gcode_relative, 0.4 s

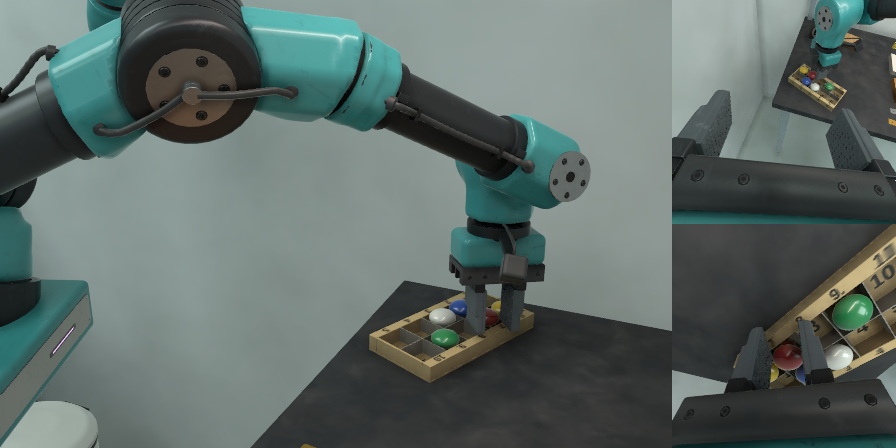R 724 16 35, 0 -8 -100, -98 -21 2, 29. L 426 191 283, 92 -12 -36, -17 -98 -9, 94. Camera 601 -788 455, -7 93 -36, 100 7 -1

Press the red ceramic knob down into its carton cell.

T1 G91 G1 X0.1 Y0.2 Z-1.9 A0.0 B0.0 C0.0 S44.5
